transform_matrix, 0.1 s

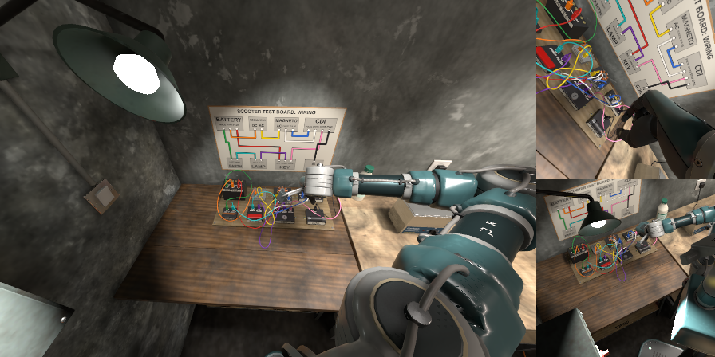R 361 -461 229, -15 -30 -94, 87 -49 2, 4, tips 15 33 125, 16 61 126, 6 44 74, -10 41 66, -21 39 60. Base. Camera 117 -60 717, 58 -47 -66, -63 -77 0
matrix: 0.464 0.873 -0.149 0.361 0.820 -0.487 -0.300 -0.461 -0.334 0.017 -0.942 0.229; gripper: 0.004; thumb: 0.015 0.033 0.125; index: 0.016 0.061 0.126; middle: 0.006 0.044 0.074; ring: -0.010 0.041 0.066; little: -0.021 0.039 0.060
base: 0.000 0.000 0.000

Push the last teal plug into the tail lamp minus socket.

matrix: 0.488 0.864 -0.125 0.313 0.832 -0.503 -0.234 -0.489 -0.265 0.011 -0.964 0.229; gripper: 0.005; ring: -0.010 0.041 0.065
